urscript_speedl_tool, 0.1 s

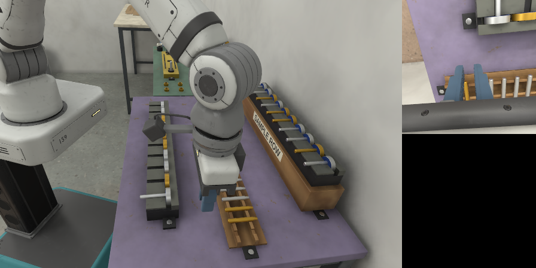R 32 334 286, -2 100 1, -15 -1 99, 14. Camera 404, 4 57 82, 100 -7 0

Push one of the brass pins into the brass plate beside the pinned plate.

speedl(in_tool([-0.087, -0.029, 0.065, 0.00, 0.00, 0.00]), a=5)
rq_move(223)
